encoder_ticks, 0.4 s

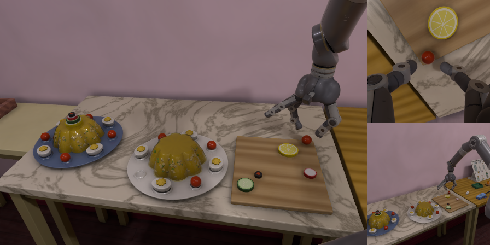R joints 23 41 -6 93 -6 52 -78, 595 -265 79, 3 2 -100, 85 52 4, 42, tips 0 -34 176, 30 125 157, 0 31 178, -30 124 158. Torso joints 814. Base. Camera -33 277 592, 82 -19 -53, -27 -96 -7
2311,2520,1985,3112,1981,2637,1160,42,0,-34,176,30,125,157,0,31,178,-30,124,158,814,0,0,2048

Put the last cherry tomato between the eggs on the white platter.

2313,2541,1989,3113,1990,2610,1168,42,0,-34,176,30,125,157,0,31,178,-30,125,158,814,0,0,2048
